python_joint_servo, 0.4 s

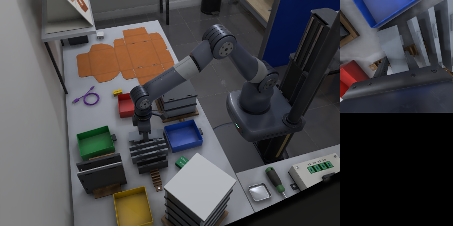R joints -10 50 61 0 69 18, 615 97 29, 0 0 -100, 14 99 0, 47. Torso joints 390. Base. Camera 686 800 969, -16 -64 -76, -97 25 -1
arm.servo_j([-0.172, 0.875, 1.062, 0.001, 1.206, 0.314])
arm.gripper.move(0.047)
torso.move(0.390)
base.move(0.000, 0.000, 0.000)

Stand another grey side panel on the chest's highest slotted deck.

arm.servo_j([-0.173, 0.862, 1.049, 0.001, 1.233, 0.315])
arm.gripper.move(0.035)
